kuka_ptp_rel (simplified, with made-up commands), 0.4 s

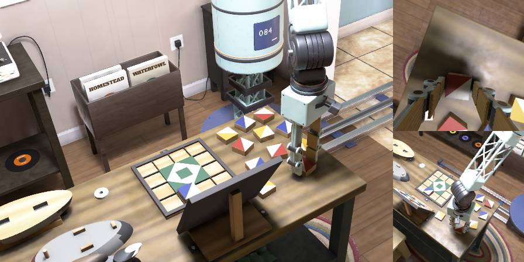R joints 25 53 94 0 33 -39, 792 -356 37, 0 0 -100, 25 -97 0, 58. Torso joints 146. Camera 1565 -1041 944, -71 34 -61, 49 87 -9

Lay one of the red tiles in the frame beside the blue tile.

PTP_REL {A1 -0.01, A2 0.14, A3 -0.04, A4 -0.01, A5 -0.09, A6 0.01}
GRIP(42.9)
